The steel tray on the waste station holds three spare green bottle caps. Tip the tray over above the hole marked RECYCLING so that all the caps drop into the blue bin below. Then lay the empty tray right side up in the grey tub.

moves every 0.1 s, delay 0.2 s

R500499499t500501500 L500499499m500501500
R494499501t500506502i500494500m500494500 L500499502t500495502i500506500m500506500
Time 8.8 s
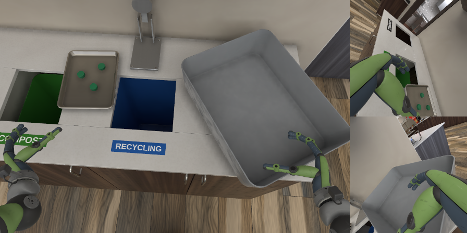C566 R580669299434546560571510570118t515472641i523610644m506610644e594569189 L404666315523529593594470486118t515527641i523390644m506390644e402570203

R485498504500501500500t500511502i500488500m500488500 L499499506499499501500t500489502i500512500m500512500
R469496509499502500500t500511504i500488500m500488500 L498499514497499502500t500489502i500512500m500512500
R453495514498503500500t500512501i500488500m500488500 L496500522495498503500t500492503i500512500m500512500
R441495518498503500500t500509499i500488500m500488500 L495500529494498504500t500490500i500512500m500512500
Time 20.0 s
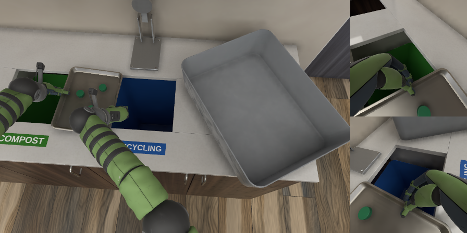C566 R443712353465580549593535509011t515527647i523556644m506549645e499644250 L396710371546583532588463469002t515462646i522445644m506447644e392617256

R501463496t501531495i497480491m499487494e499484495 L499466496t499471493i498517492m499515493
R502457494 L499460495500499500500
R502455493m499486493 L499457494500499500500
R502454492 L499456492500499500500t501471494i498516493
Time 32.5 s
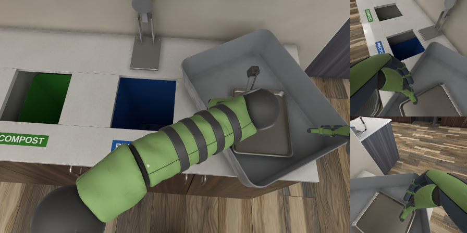C566 R605658311467582547594530514030t515519647i523563643m506564644e592568191 L546657328548581533588457479029t515481647i523437643m506437644e463595251

hold
hold
L498499498
hold
hold
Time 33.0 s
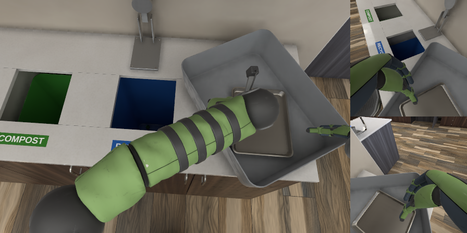C566 R605658311467582547594530514030t515519647i523563643m506564644e592568191 L546657328548581533588457479029t515481647i523437643m506437644e463595251

hold
hold
hold
hold
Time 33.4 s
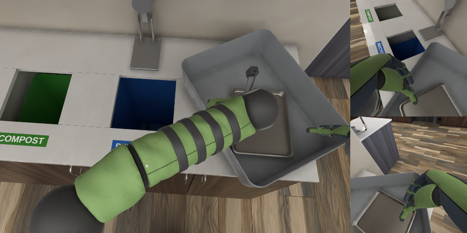C566 R605658311467582547594530514030t515519647i523563643m506564644e592568191 L546657328548581533588457479029t515481647i523437643m506437644e463595251

hold
hold
hold
hold
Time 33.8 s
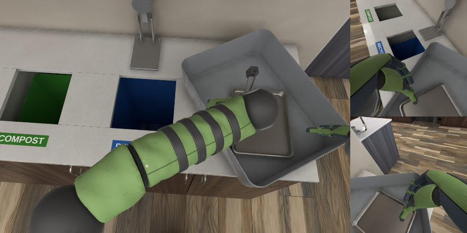C566 R605658311467582547594530514030t515519647i523563643m506564644e592568192 L546657328548581533588457479029t515481647i523437643m506437644e463595251

done
